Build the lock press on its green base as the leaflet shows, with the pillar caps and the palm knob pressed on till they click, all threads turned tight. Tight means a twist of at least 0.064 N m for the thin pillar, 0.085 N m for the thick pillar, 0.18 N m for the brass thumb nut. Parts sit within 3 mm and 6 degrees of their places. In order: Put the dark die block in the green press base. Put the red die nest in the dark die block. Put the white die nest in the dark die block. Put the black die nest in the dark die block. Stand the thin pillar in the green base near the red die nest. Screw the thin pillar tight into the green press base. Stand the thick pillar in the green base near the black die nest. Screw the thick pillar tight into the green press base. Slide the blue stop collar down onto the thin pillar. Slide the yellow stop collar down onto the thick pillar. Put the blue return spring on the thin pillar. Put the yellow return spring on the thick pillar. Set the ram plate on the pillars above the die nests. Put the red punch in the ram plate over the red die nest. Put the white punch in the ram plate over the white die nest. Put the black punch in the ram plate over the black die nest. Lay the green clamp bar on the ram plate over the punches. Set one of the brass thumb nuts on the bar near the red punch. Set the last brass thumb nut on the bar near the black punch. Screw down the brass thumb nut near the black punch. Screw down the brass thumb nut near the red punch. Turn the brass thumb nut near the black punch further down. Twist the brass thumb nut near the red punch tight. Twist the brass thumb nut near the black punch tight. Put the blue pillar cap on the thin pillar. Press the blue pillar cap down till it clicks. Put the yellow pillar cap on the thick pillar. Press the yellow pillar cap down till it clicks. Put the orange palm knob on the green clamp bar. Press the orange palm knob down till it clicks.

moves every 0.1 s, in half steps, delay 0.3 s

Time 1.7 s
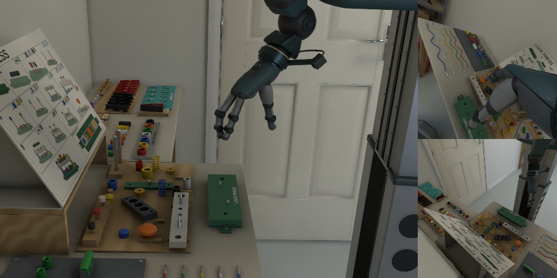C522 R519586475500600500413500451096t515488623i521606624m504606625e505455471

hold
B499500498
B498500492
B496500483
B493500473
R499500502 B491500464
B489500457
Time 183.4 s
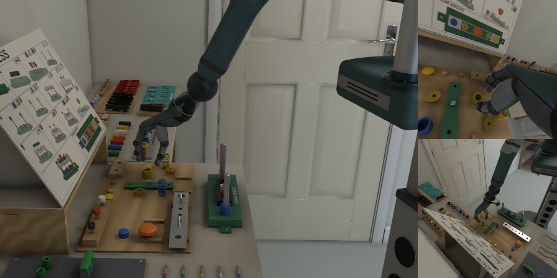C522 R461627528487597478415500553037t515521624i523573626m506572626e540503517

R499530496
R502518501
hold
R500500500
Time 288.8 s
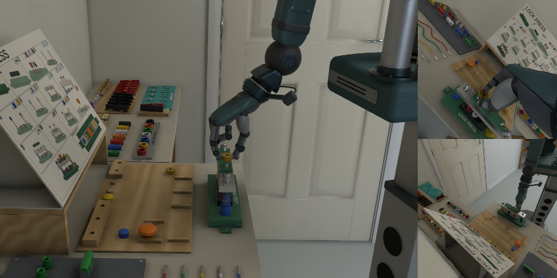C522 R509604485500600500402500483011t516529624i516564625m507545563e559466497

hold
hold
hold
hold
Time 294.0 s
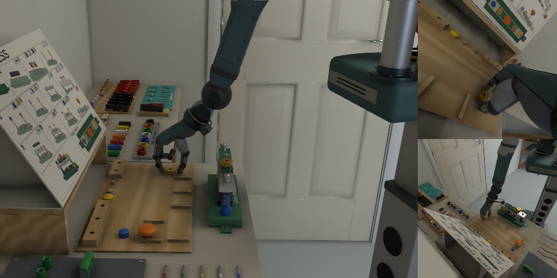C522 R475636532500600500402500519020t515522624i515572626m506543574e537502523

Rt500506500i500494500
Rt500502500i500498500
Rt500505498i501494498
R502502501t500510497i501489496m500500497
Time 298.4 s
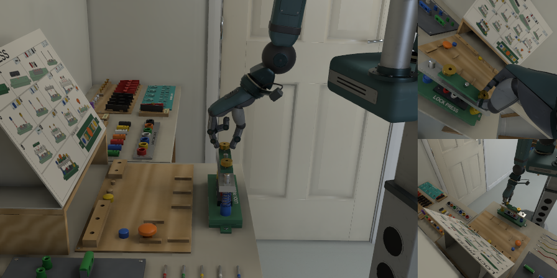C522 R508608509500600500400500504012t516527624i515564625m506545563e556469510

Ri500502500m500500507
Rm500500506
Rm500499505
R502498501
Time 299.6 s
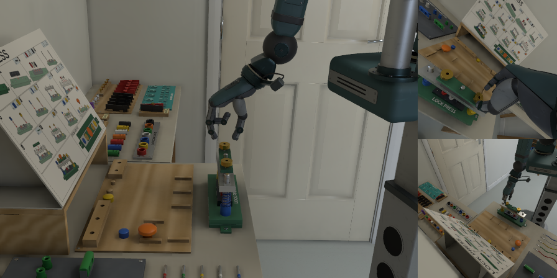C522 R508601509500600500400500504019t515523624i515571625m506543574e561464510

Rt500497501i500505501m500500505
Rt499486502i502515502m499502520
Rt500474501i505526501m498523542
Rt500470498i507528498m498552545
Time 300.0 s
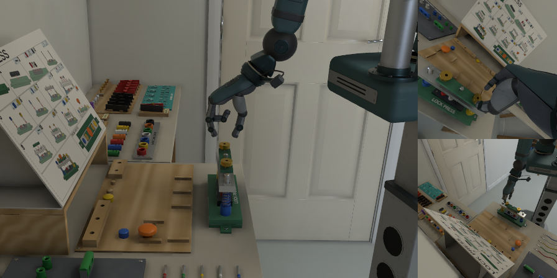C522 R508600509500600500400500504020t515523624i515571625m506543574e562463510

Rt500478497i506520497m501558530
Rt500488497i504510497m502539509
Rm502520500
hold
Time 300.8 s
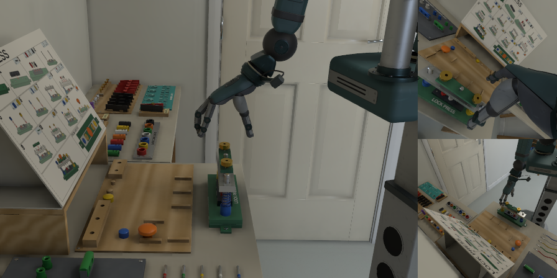C522 R508600509500600500400500504096t515488623i523602626m506606625e562463510

R503486526553412476500
R498482527554402474500
R493482525550398473500
R486484519545396474500
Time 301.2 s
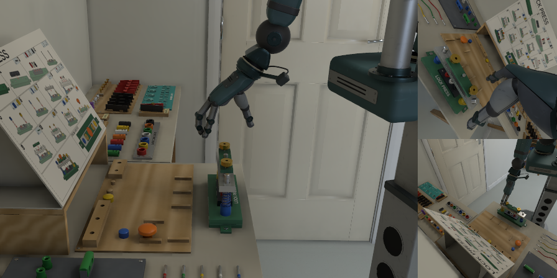C522 R509599513506596528407515468096t515488623i523602626m506606625e564461510

R481486513541394474500
R479490506535392475500
R477492500530390476500
R477496493526388476500
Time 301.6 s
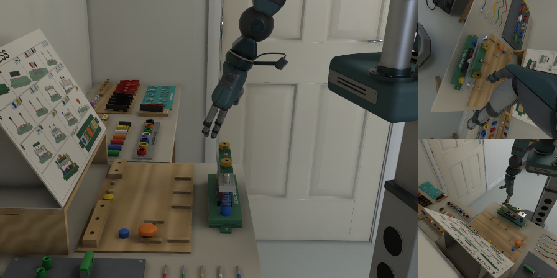C522 R507594519489580558456549425096t515488623i523602626m506606625e566460510

R479498487522388475500
R483502480517386476500
R486506477513388479500
R492512477508406481500
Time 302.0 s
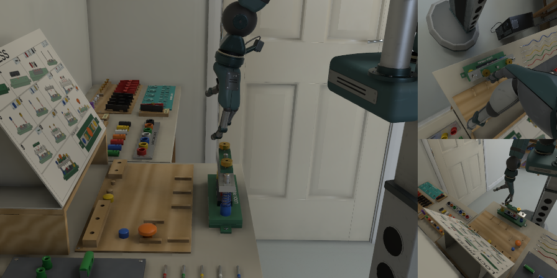C522 R501593518456573552528567431096t515488623i523602626m506606625e563462508

R497520482503434484500
R504518501500506492500
R511510520499576498500
R519506528500614500500
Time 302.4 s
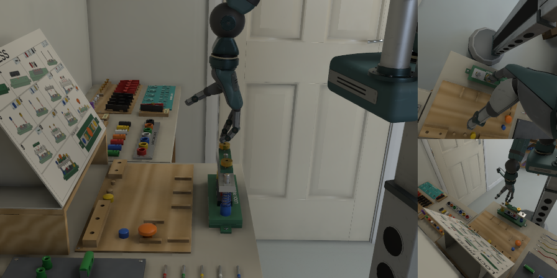C522 R498595512440578518575562476096t515488623i523602626m506606625e560465507

R523504528500622500500
R527504522499624502500m501503500
R531504515499622502500m501503500
R535506508499622502500
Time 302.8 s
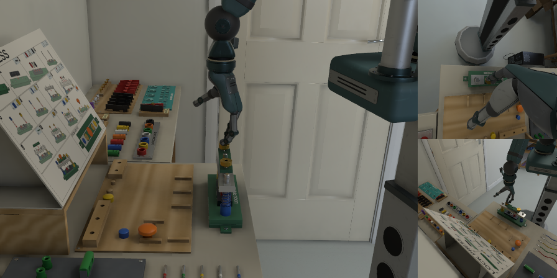C522 R501596516460580544555560441096t515488623i523602626m505604625e558467507

R535506502500622500500m501503501
R533506493500622500500m501504501
R533506489500622500500
R528506481500620500500
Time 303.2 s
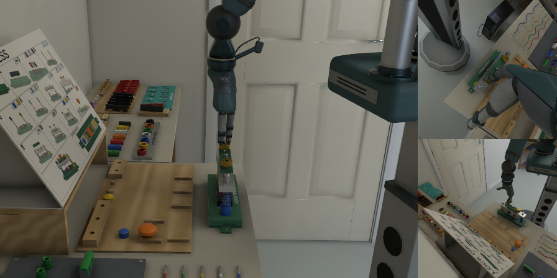C522 R510596519507580560490560421096t515488623i523602626m506605625e558467509

R524506476499618498500m501505500
R519506472499618498500
R513506470499618498500
R505506468499616498500m500506499
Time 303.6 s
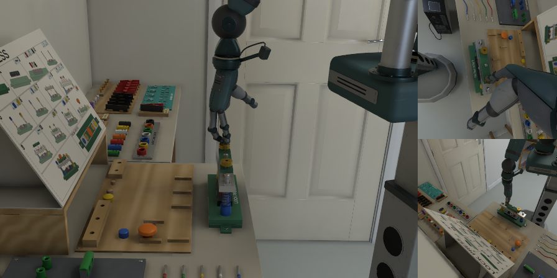C522 R517596514549580533433559456096t515488623i523602626m507605626e559465510

R497506468499614498500
R490506470499614498500
R486506471499614498500m501506499
R480506475499614498500
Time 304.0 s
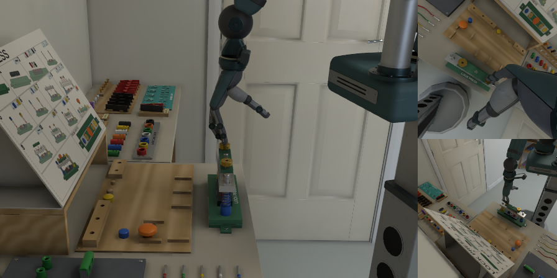C522 R518596506557581485422559519096t515488623i523602626m507605626e561464510

R477506481499614498500
R472508488499614498500
R469508491499614498500m501505500
R469506499501614498500
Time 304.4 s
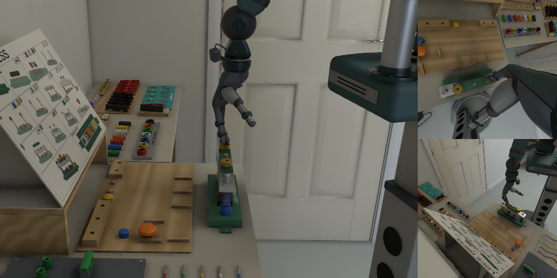C522 R513596500529580448460560570096t515488623i523602626m506606625e562463508

R467506505500614500500
R469508512500616500500
R474508517499616502500
R477504522501618502500
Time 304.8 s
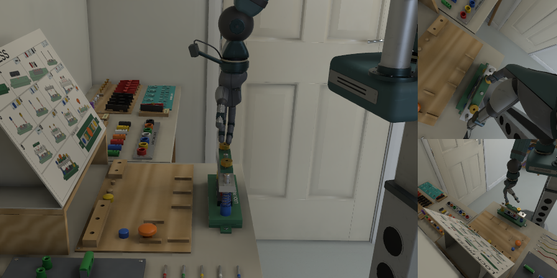C522 R506596498488580441516560578096t515488623i523602626m507607625e561464507

R482502526501612502500
R489502517501572502500m500505500
hold
R498504501501506504500m500502500
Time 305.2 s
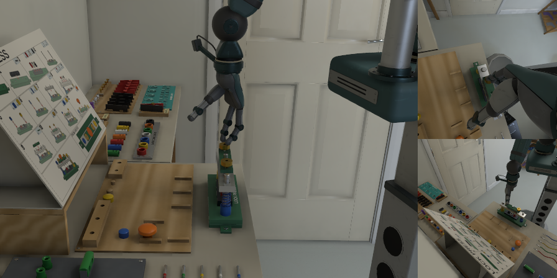C522 R499596504447581474573559534096t515488623i523602626m507608625e559465506

hold
Rm500501500
hold
R499504496499484502500m499500500
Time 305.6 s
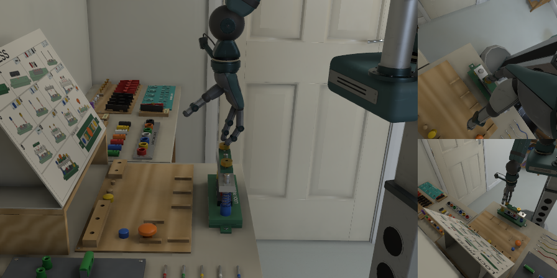C522 R498596506442581486578559518096t515488623i523602625m507609625e559465506

R505500485499442502500
R511496476499404504500
R520496475499388504500m501500500
R525498478499386502500m500499500
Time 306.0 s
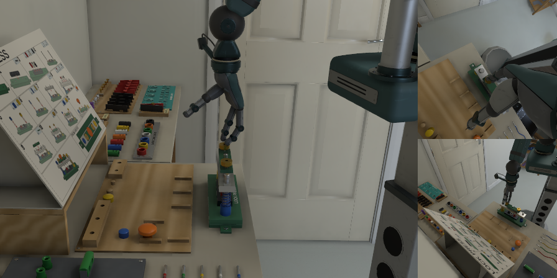C522 R498596505444581481576559526096t515488623i523602625m506608625e559465506

R530500484500388500500m500498500
R530500490500388500500
R532500497500388500500m500499500
R532500503500388500500
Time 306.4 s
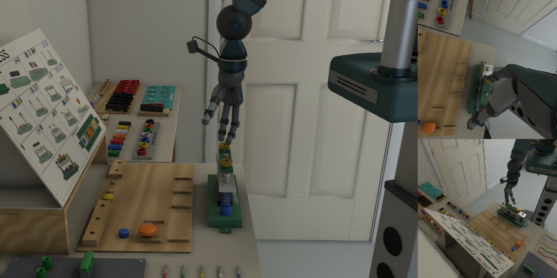C522 R504596499475580446534560572096t515488623i523602625m506608625e561464506

R530498511500388500500
R528498517500388500500
R525500522500390500500
R520500525500390500500
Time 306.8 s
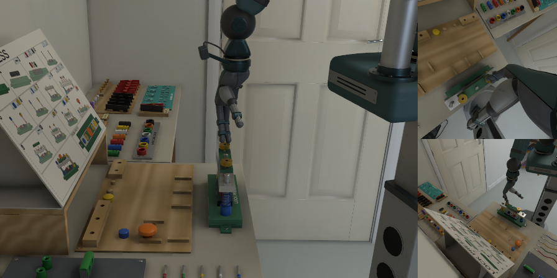C522 R512596499522580444471560574096t515488623i523602625m506607625e562463507

R514500529500388500500
R507500531500386500500
R501500532500386500500
R495500532500386500500
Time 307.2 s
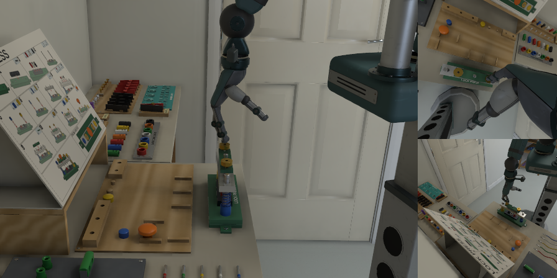C522 R518595505556580477426560530096t515488623i523602625m506607625e562463509

R488500532500386500500
R483500528500384500500
R476500524500384500500
R472500517500382500500
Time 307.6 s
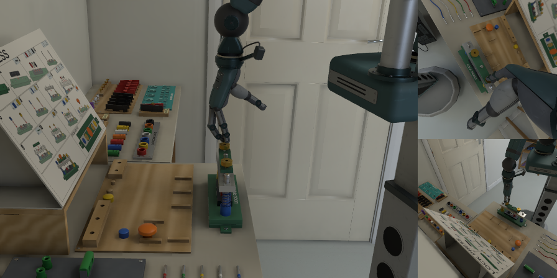C522 R518595513554580526428560466096t515488623i523602625m506607625e561464510

R467500511500382500500
R465500504500380500500
R468500497500380500500
R470500489500380500500
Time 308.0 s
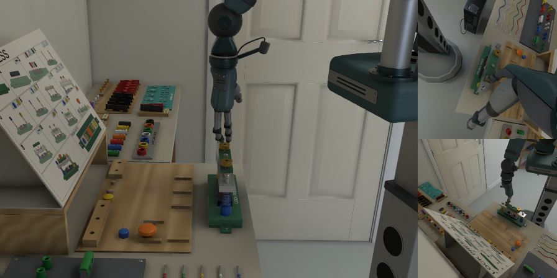C522 R511595519516580558478560423096t515488623i523602625m506607625e559465510

R470500483500380500500
R473502478500380500500
R481504472500380500500
R490506478500416500500
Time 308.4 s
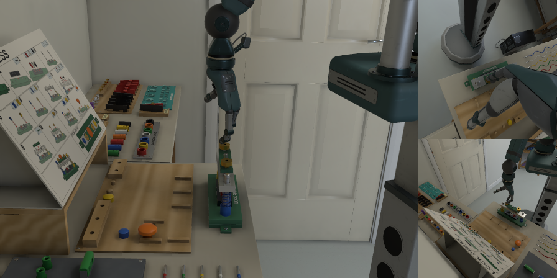C522 R502595518466580550545560434096t515488623i523603625m506607625e558466508

R502506501500506500500
R512506522500584500500
R519506528499616502500
R524506526499622502500
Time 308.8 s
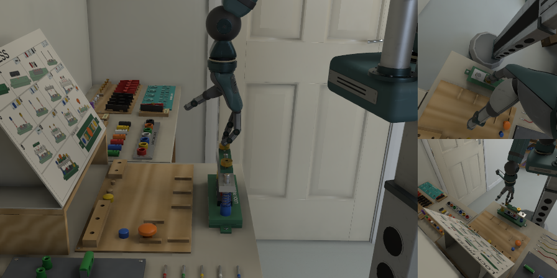C522 R498596512443580518577560476096t515488623i523603625m506606625e558466507

R529504521500624500500m501502500
R533504514500624500500m501503501
R534506506500622500500
R534506499500622500500m501502501
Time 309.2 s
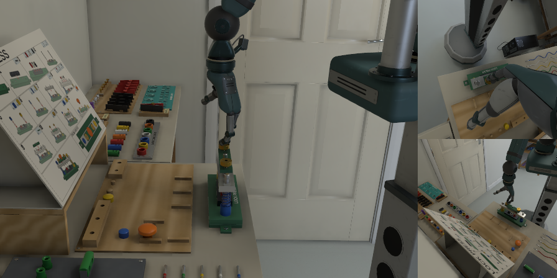C522 R504597518473580554536560429096t515488623i523603625m506605625e558467508

R533506493500622500500m501503500
R531506486500620500500
R527506479500620500500
R522506475499618498500m500504500
